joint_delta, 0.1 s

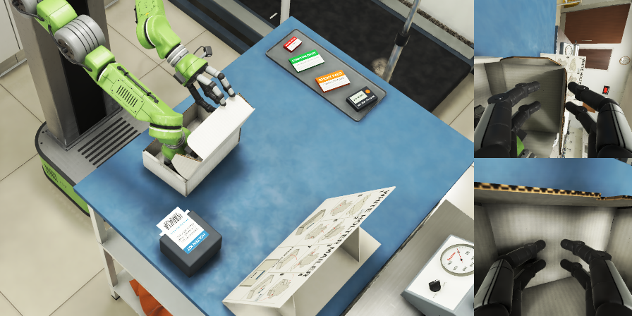R joints -1 10 53 20 49 -100 -66, 564 -110 23, -2 30 -95, -10 95 30, 23, tips 18 -19 146, 18 20 146, -18 20 146, -18 -20 147. L joints -38 -9 30 90 -27 -70 -113, 597 -11 223, 93 6 -37, 37 3 93, 42, tips 19 30 147, 18 -28 146, -18 -28 146, -18 29 147. Torso joints 805. Base. Camera 1257 -805 1581, -32 43 -84, 73 68 7

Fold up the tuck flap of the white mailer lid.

R502509472494499517484515t499485503i500500500m500499499r500480504 L501507500494503496499510t500504500i500494501m500494501r500507500 T499 B500500500
